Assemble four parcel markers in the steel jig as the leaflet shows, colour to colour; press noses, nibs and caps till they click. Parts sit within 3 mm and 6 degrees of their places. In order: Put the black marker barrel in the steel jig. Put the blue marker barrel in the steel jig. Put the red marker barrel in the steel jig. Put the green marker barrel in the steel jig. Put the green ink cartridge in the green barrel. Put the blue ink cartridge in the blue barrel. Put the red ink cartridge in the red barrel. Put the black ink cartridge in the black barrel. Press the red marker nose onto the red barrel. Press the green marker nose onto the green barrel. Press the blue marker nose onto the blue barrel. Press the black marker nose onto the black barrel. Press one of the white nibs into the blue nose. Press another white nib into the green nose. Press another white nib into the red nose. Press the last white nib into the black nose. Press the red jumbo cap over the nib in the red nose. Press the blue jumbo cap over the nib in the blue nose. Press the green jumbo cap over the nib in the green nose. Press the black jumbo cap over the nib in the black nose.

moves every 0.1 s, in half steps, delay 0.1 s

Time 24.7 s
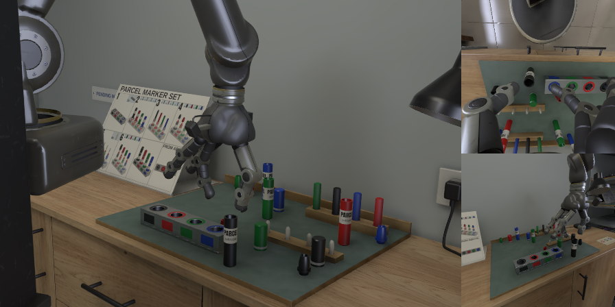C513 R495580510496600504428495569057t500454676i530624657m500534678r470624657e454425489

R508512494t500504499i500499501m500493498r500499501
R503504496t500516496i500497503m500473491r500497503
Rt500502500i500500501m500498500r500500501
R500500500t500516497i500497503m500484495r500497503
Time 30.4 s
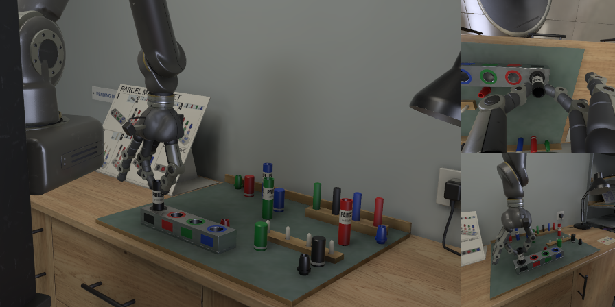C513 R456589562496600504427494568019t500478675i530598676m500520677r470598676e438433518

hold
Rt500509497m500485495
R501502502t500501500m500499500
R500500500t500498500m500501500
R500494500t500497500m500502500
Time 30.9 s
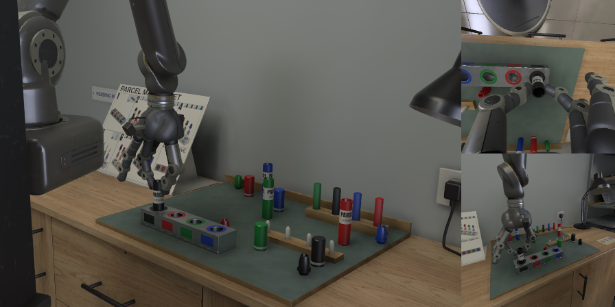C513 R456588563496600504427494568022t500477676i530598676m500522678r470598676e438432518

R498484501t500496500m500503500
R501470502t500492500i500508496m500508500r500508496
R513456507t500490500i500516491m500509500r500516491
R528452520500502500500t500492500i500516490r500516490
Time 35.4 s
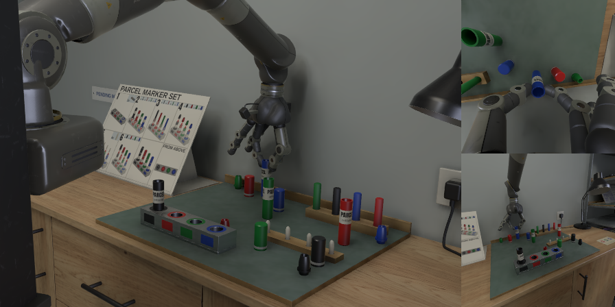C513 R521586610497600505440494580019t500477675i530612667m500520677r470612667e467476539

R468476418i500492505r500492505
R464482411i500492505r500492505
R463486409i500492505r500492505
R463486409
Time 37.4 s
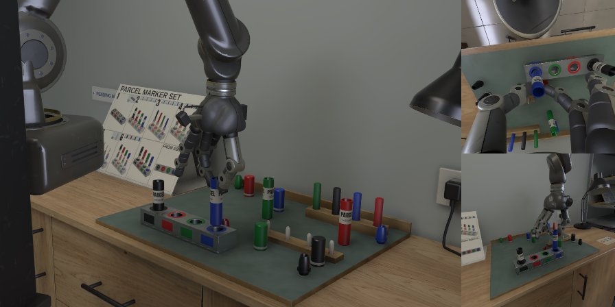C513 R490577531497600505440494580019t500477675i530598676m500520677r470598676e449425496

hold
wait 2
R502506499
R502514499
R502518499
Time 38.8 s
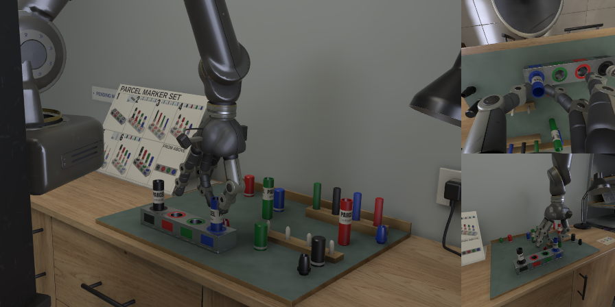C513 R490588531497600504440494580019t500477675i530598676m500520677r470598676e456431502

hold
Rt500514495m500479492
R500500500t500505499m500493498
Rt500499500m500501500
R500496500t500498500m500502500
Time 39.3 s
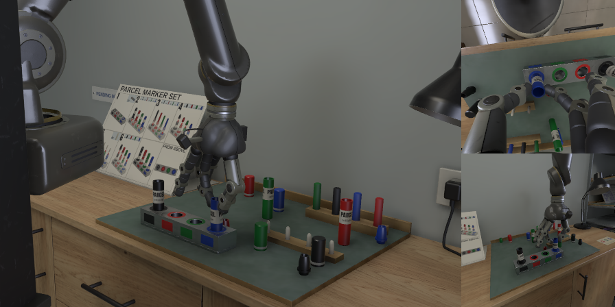C513 R490588531497600505440494580021t500477675i530598676m500521678r470598676e457431502

R500482500t500497500m500503500
R503466501t500496500m500503500
R525458501t500490500i500513492m500510500r500513492
R554458504i500519487m500509500r500519487
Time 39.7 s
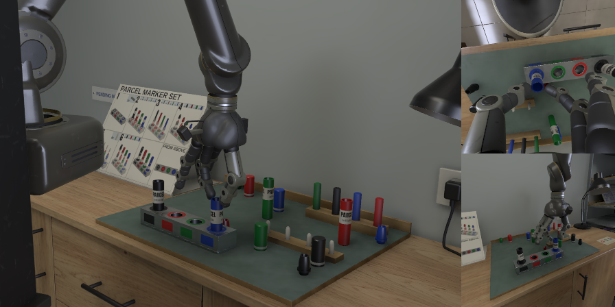C513 R492582531497600505440494580030t500472676i530600675m500526678r470600675e453428499

R582474508i500520487r500520487
R601490510t500497500i500515489r500515489
R608500511i500509493r500509493e548536520
R608504511i500505496r500505496e551540521
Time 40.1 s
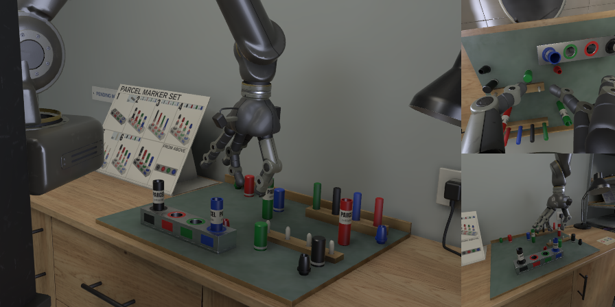C513 R513578533496600504440494580044t500466676i530620661m500532678r470620661e461433500

R607504509i500505496r500505496
R609504508499502498500
R608504511
R606506511
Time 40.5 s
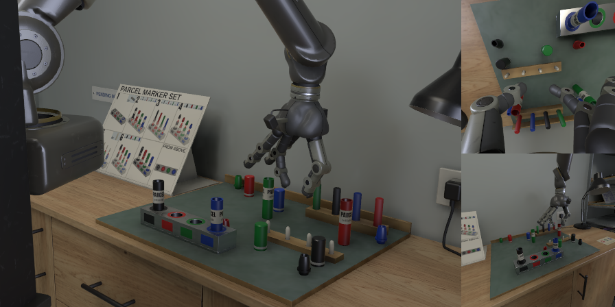C513 R534579535496600504441495580044t500466676i530623658m500533678r470623658e470440502

R600508508
R589510507
R562510507
R536510504
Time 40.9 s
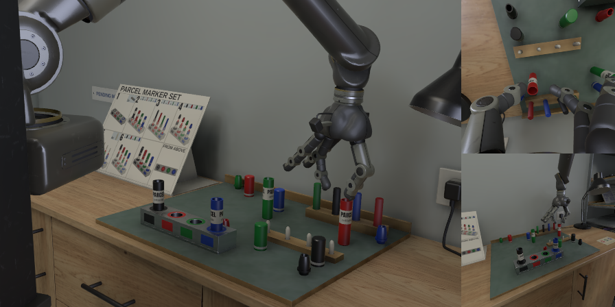C513 R555581537496600504441494580044t500466676i530623658m500533678r470623658e483453504

R514506502
R504502500
hold
hold
hold
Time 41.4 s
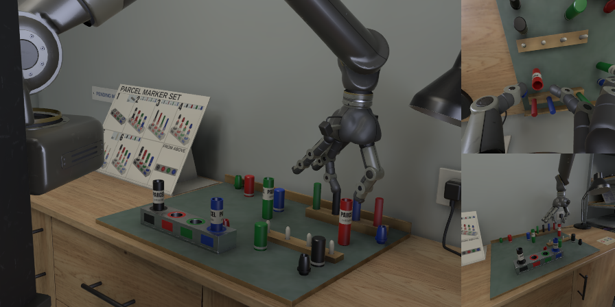C513 R559582537497600504441495580044t500466676i530623658m500533678r470623659e486457504

hold
hold
R501516502t500504500m500496500
R502532504
R502536504t500504500m500496500
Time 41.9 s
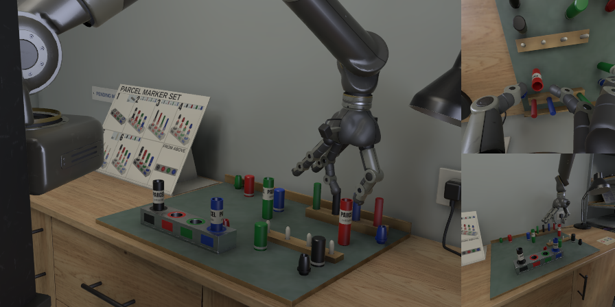C513 R559585537497600504441495581041t500467676i530623658m500531678r470623659e486458504

R500526500t500504500m500496500
R497514499t500504500m500496500
Rt500504500m500496500
R500500500t500504500m500496500
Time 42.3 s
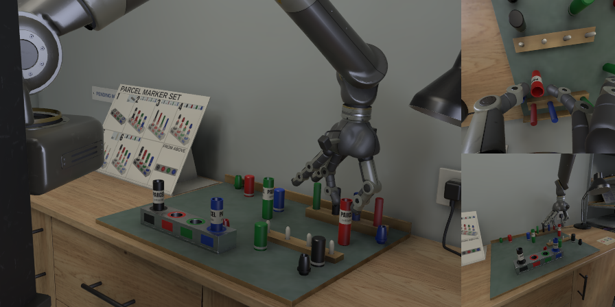C513 R559590538497600504441495581031t500472675i530623658m500526678r470623659e488461505

Rt500504500m500496500
Rt500504500m500496500
Rt500504500m500496500
Rt500499500m500501500
Rt500505498i500499500m500490496r500500499
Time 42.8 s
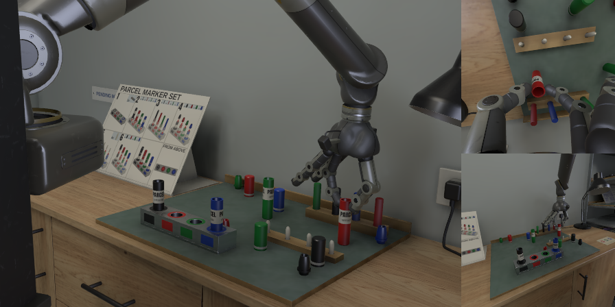C513 R559590538497600504441495581024t500476676i530623658m500522678r470623659e488461505

R500498500t500512496i500496503m500479492r500496503
R498484501t500518493i500493506m500472488r500493506
R494464501t500518493i500493505m500475489r500493506
R470448504500504500500t500519493i500495504m500475489r500494504
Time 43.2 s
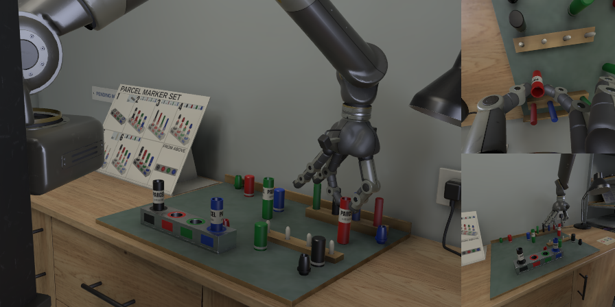C513 R559588538497600504441495581020t500476675i530616665m500519677r470616664e487460505

R446440509500508500500i500495503r500495504
R420452514500510500500i500494504r500496503
R403474515500512500500t500518493r500494504
R394490517500512500500i500494504r500497502e436450510
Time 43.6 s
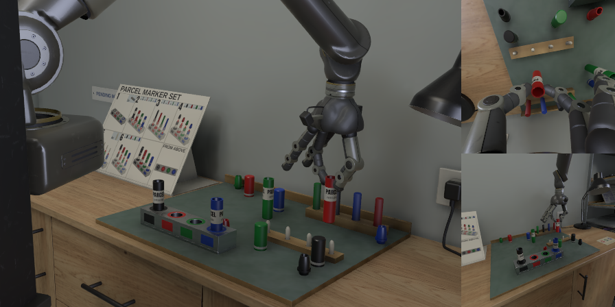C513 R547577539498600505445495583019t500477675i530609669m500520677r470610669e478448504

R394496517499510503500e437458512
R393498518499512503500r500499500
R394500517498512501500
R394500515500510500500i500500499r500498501
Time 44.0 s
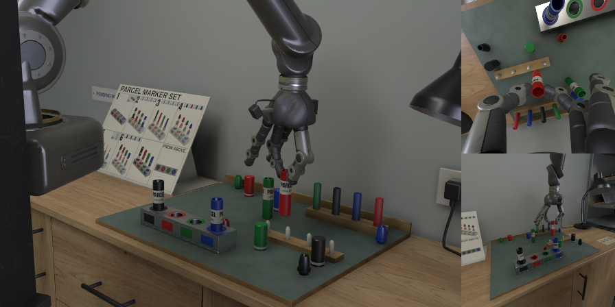C513 R524576543498600505453495588019t500477675i530604673m500520677r470606671e463437506

R394498515501510502500r500496502
R394498517499512503500i500499500r500495503
R394500517499512503500i500495502
R394500517500512500500i500494503r500496502
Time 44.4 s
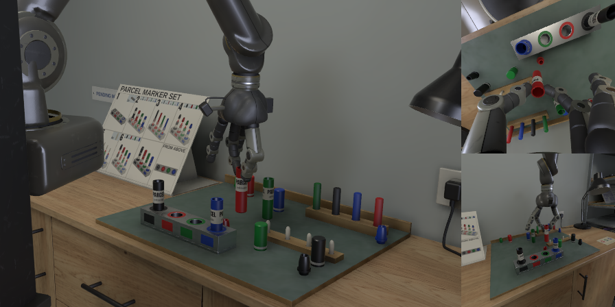C513 R500575547498600505461495592019t500477675i530603672m500520677r470603673e450430506

R396500516500510500500
R401502516499510503500i500495502r500499500
R411504515499510503500r500499500
R438508511r500498501
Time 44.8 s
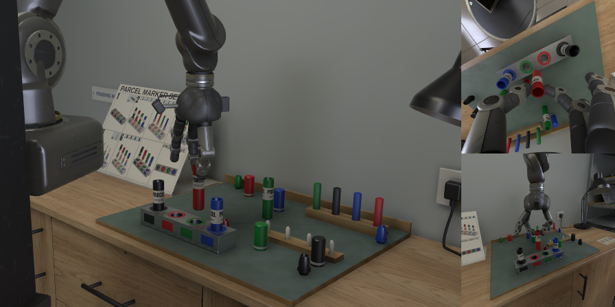C513 R475576551499600505470495595019t500477675i530596676m500520677r470599675e436426506

R464508505
R485506501r500497501
hold
R498500501
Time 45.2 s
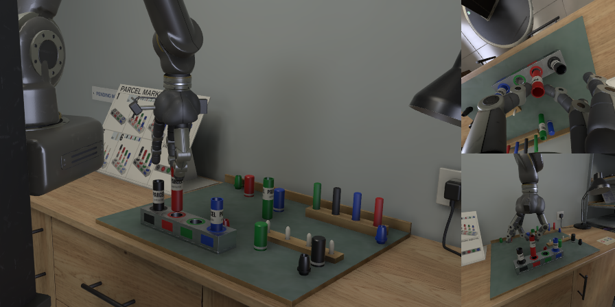C513 R467577552499600505472495596019t500477675i530594676m500520677r470596676e435425507

hold
hold
hold
hold
R500506500499500498500
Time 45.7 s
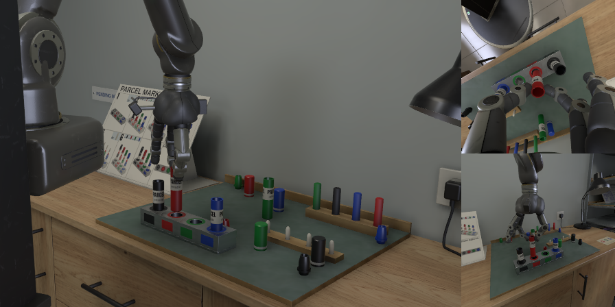C513 R467577552498600505471495596019t500477675i530594676m500520677r470595676e435425507

R500514500497500499500
R500518500
R500520500
R499526498
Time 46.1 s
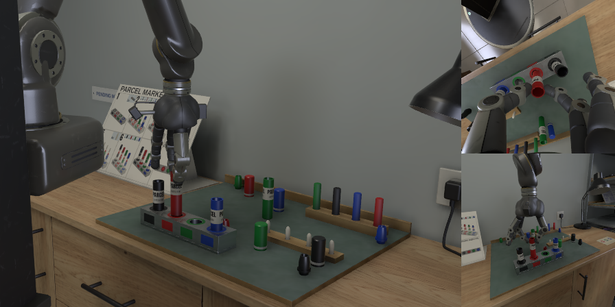C513 R467581552499600504471496596019t500477675i530594676m500520677r470595676e436427510

R500532500
R500530500
R500524500
R499514498
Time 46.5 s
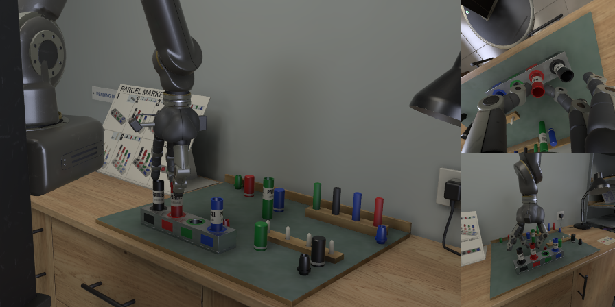C513 R467587552499600503471496596019t500477675i530594676m500520677r470595676e439430513

hold
hold
hold
R500500500t500509497m500487496
Rt500500499m500499500
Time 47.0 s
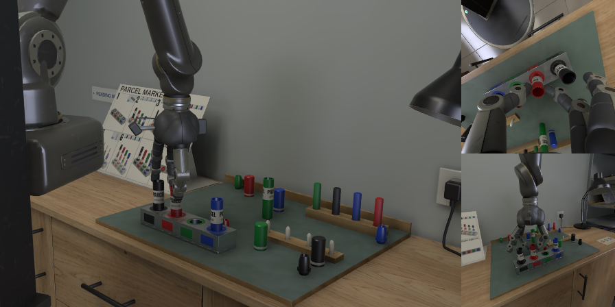C513 R467588552499600504471496596020t500477675i530594676m500520677r470595676e440431515

Rt500498500m500501500
R500496500t500497500m500502500
R500484500t500497500m500503499
R503470501t500492500i500509496m500508500r500508496
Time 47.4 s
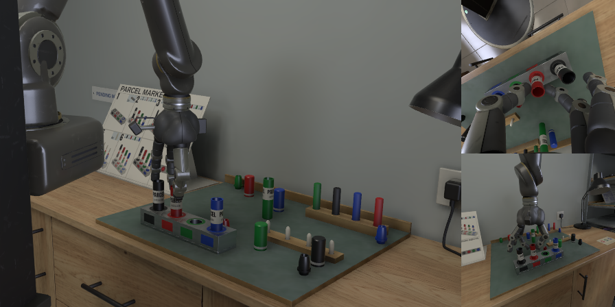C513 R467588552499600504471496596025t500474675i530594676m500522677r470595676e439431514

R513456507t500492500i500519490m500509500r500519490e478482482
R530454514i500520489m500508501r500520488
R553470525t500496501i500516489r500517489
R578490535i500512491r500511492
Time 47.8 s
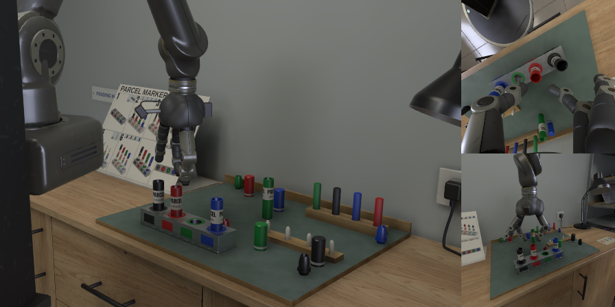C513 R472578555499600504471496596041t500467675i530613667m500531678r470613667e436427510

R590502540i500510492r500509492
R590506542r500505495
R589504543502500499500i500503497r500505496
R590504540
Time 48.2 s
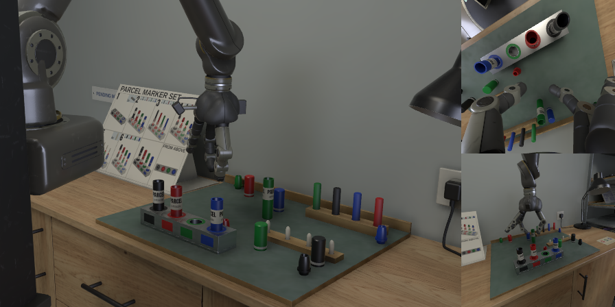C513 R491579564498600503471496596043t500465676i530624658m500532678r470619662e445433516

R590506540i500501499r500505496
R588506541i500504497r500504496
R581506537504500498500
R570506532i500502498r500501499
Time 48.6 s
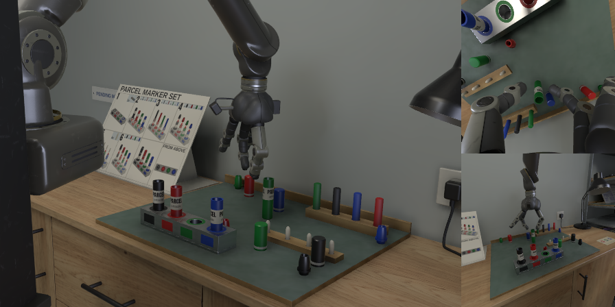C513 R513580574498600504471495596043t500465676i530624657m500532678r470624658e458445523

R547510521
R524512512
R510508506
hold
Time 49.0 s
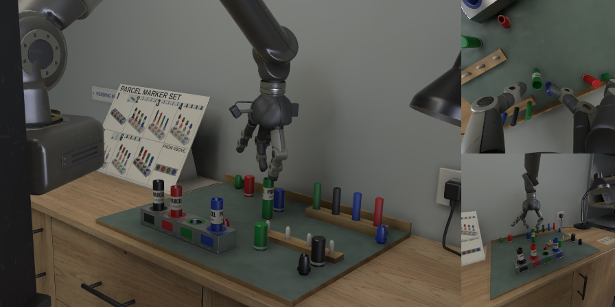C513 R520582577499600505471495596043t500465676i530625657m500532678r470625657e462451525

R502500499
hold
hold
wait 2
R500516500t500506500m500495500
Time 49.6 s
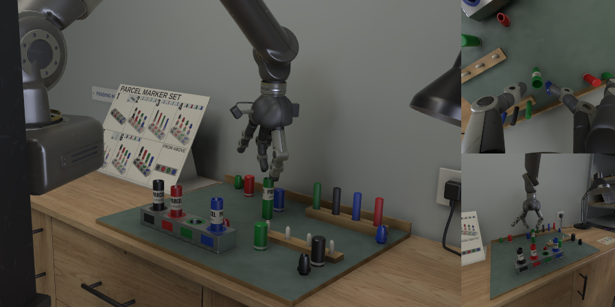C513 R520582577499600505471495596043t500465676i530625657m500532678r470624657e462450525

R499534503
R499536503
R501526502t500506500m500495500
R502512499t500506500m500496500
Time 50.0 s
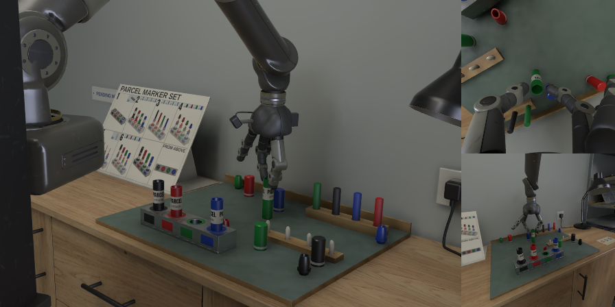C513 R520589577499600505471495596032t500471676i530625657m500527678r470624657e464454527

Rm500496500
R500500500t500506500m500495500
Rt500506500
Rt500502500m500499500
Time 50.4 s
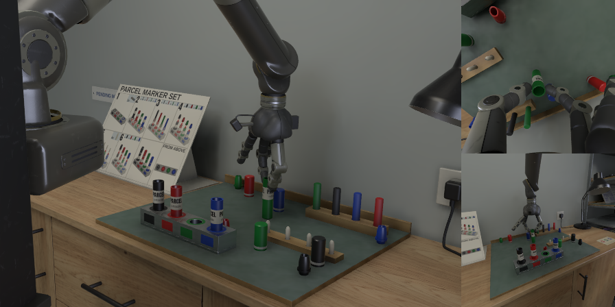C513 R521590577499600505471495596023t500476676i530625657m500523678r470624657e464455527

Rt500506497i500497502m500490496r500498502
Rt500513494i500493506m500479491r500494505
Rt500518492i500493506m500471487r500493506
R499498498i500492506r500493506
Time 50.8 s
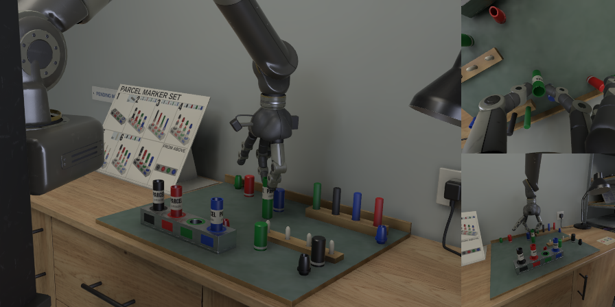C513 R521590577499600505471495596020t500478675i530621660m500522677r470621660e464455527

R496486496i500492506r500492506
R487474488t500517493i500492506r500492506
R466468472i500492505r500492506
R446468455i500492505r500492505
